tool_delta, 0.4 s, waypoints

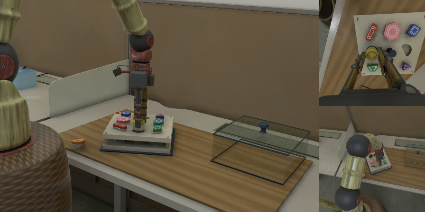R -53 450 1228, -1 100 0, 8 0 100, 40. Base. Camera 564, 1 31 95, 100 -4 0

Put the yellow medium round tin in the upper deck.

R500500510500500500494 B500500500
